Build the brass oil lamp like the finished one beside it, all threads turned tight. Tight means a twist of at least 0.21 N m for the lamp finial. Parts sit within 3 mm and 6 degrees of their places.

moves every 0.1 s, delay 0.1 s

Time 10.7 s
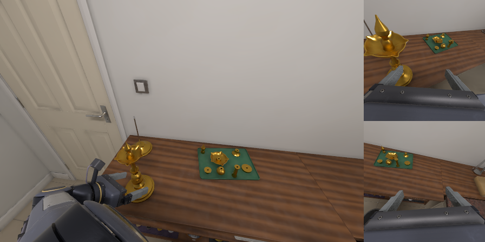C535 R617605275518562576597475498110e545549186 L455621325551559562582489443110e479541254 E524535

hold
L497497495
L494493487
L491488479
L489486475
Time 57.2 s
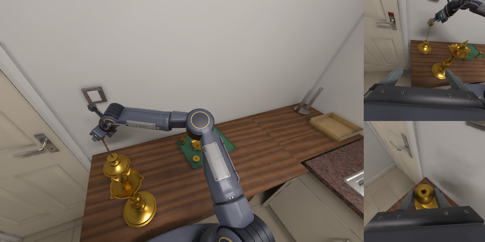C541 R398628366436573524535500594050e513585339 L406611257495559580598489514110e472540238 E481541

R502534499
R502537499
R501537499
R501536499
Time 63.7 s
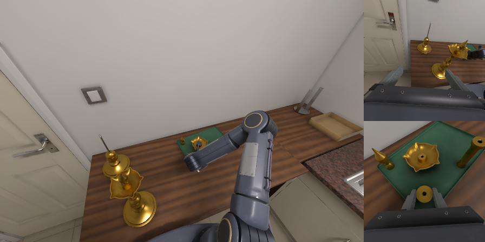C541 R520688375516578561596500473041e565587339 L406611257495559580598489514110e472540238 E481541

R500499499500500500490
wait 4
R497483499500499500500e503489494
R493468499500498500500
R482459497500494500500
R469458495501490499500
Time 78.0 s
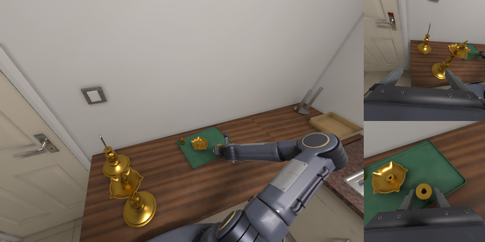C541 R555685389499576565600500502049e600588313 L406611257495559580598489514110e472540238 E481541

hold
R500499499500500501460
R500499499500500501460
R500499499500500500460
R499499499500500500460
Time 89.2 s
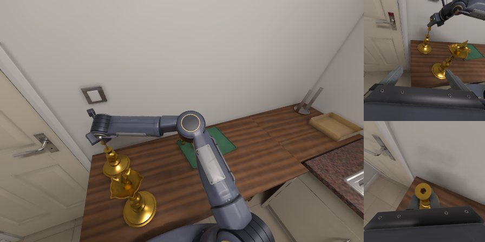C541 R398636367450576542565500576021e505586337 L406611257495559580598489514110e473540238 E481541

R502527499
R502519499
R502511499
R502505499
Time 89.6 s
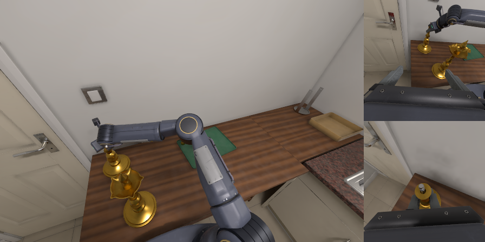C541 R398646367450576543565500576021e505589338 L406611257495559580598489514110e473540238 E481541

hold
hold
R502500500500500500525
hold
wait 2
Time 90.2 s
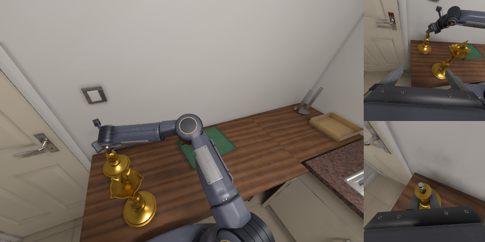C541 R398646367451576543565500576029e505590338 L406611257495559580598489514110e473540238 E481541

hold
hold
R507496494
R517490485
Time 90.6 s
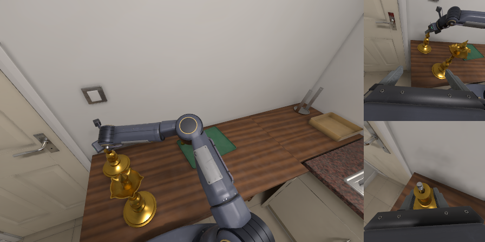C541 R400646366450576543565500576046e506589338 L406611257495559580598489514110e473540238 E481541

R531485478
R542484476500501500500
R550489483499502500506e543478502
R554496493499502499500e546484502
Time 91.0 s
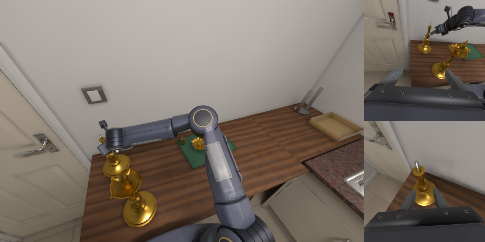C541 R415641358451576543566500575046e521579338 L406611257495559580598489514110e472540238 E481541

R555504504499502499513e547488501
R553510513500502500500e546493500
R551513519500502500506e544497500
R549514521499503499500e541500498
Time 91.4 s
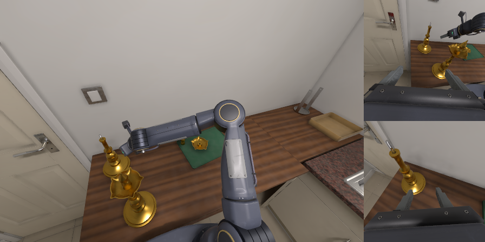C541 R438644363452576545568500573065e540575338 L406611257495559580598489514110e472540238 E481541

R550515522499503499506e540501496
R548515522500502500500e538501495
R548515522500502500506e537501493
R548516522500503499500e535502492
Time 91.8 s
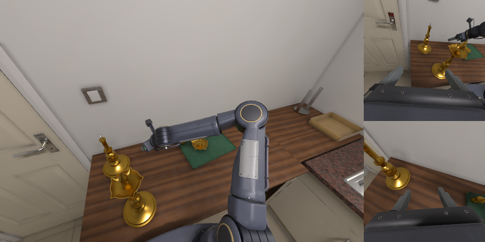C541 R459651372454576546571500570077e557576336 L406611257495559580598489514110e472540238 E481541

R549516523500503499506e533503491
R549515523500503500500e532503489
R548514522500503500506e529504489
R549515523
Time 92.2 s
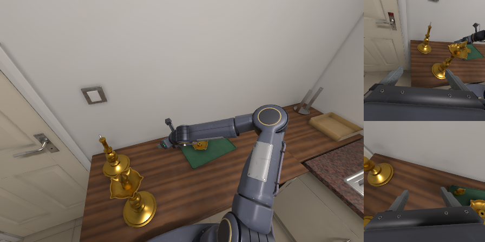C541 R477657381456577547574500568088e567577333 L406611257495559580598489514110e472540238 E481541

R549515523500502500506
R549516523500503500500
R547515522500503499506e522509491
R548515522500503499500e522512492
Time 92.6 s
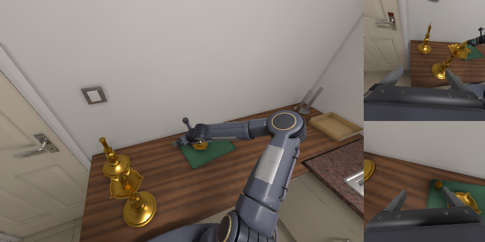C541 R498664391458577548576500565100e579579328 L406611257495559580598489514110e472540238 E481541

R547514522500503500506e523516492
R548515522500503500500
R543514520500502500503
R535510516
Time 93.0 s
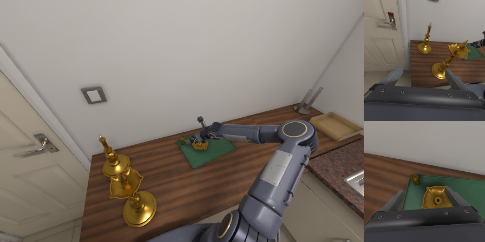C541 R520671402461577550579501562110e591588324 L406611257495559580598489514110e472540238 E481541

R522506510500501499500
R510502504
R501499500
hold
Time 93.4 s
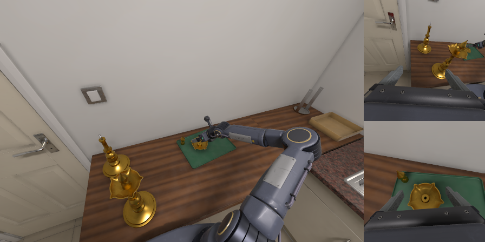C541 R526673405461578550579500561110e594592323 L406611257495559580598489514110e472540238 E481541

hold
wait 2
R498499498
hold
hold
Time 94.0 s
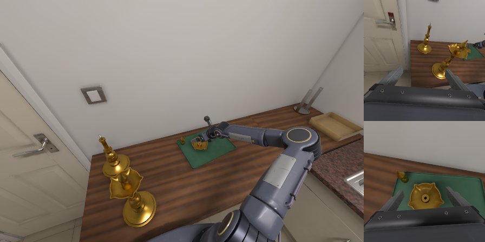C541 R526673405462578550579500561110e594591323 L406611257495559580598489514110e472540238 E481541

R499499499
hold
R499501499
R500510499
R500520499501501501500
R499525500
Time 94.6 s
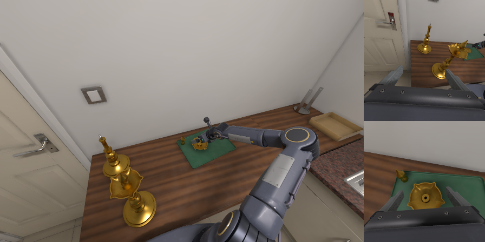C541 R526678405462577551580500560110e593593324 L406611257495559580598489514110e472540238 E481541

R499524499500500500500
R500519499
R500512499
R500506499
